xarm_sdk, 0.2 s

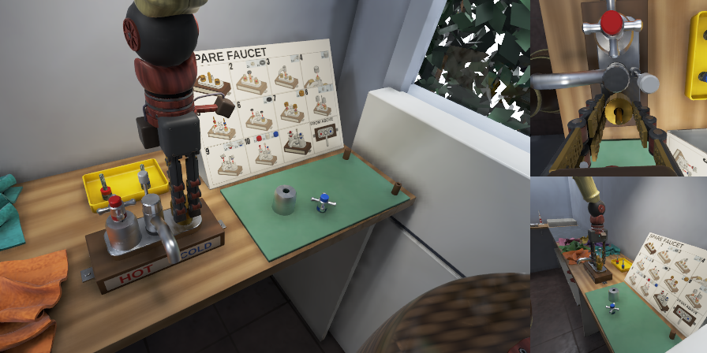R 477 290 964, 0 0 -100, 94 34 0, 39. Camera 57 256 1350, 76 -20 -62, -19 -98 9
arm.set_servo_cartesian([476.7, 289.9, 963.7, 179.8, 0.2, 110.0])
arm.set_gripper_position(252)

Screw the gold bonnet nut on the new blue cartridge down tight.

arm.set_servo_cartesian([476.5, 289.1, 963.8, 179.4, 0.1, 82.5])
arm.set_gripper_position(348)
